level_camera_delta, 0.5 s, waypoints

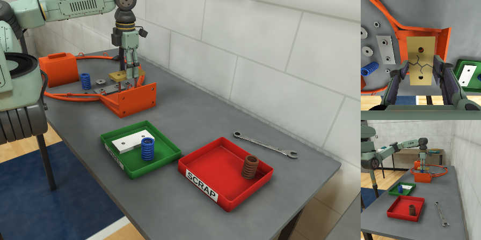R -166 394 931, 0 100 0, 67 0 -75, 55. Base. Camera 536, 4 54 84, 100 -7 0

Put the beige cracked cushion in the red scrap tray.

R565485426500500501490 B499500500
